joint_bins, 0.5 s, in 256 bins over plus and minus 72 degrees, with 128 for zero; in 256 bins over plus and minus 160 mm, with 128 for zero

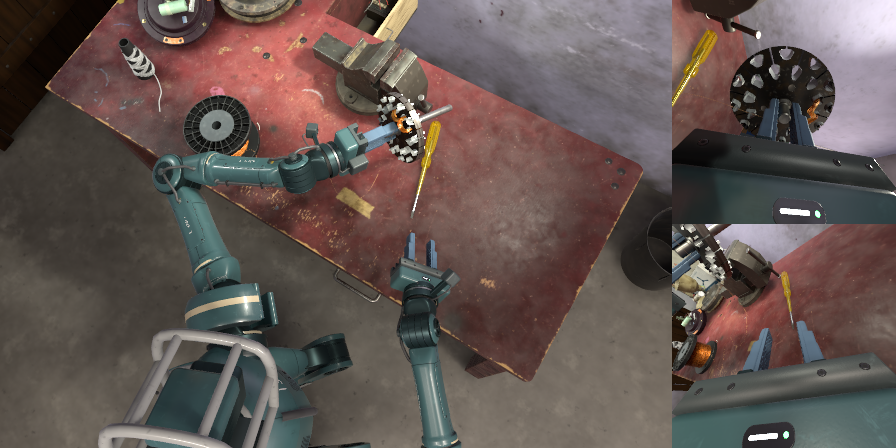R joints 84 -2 -79 85 -117 36 48, 450 280 117, 26 88 -40, 81 -42 -40, 36. L joints 95 107 -71 130 47 -53 -37, 436 487 238, 93 30 -20, 21 3 98, 17. Torso joints 163. Camera 320 -15 1256, -3 32 -95, 97 -21 -10

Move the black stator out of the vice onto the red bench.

113 135 148 121 183 136 122 83 130 116 142 131 168 102 109 1 128
